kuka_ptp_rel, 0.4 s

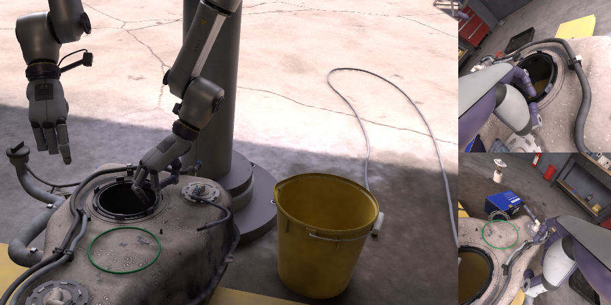R joints 13 79 82 -18 -17 -14, 624 -233 515, 1 10 -100, 96 27 3, 32, tips 17 14 124, 26 89 125, 5 36 99, -11 30 88. L joints -13 111 63 -7 -15 -33, 492 -64 357, -3 4 -100, -64 76 5, 26, tips 17 -38 113, 24 -66 116, 5 -94 138, -11 -30 88. Camera 1513 129 1048, -87 -3 -49, -7 100 6

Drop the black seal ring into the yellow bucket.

R: GRIP(31.9)
L: PTP_REL {A1 -0.72, A2 -2.46, A3 3.43, A4 1.34, A5 -0.96, A6 -0.65}
L: GRIP(24.0)
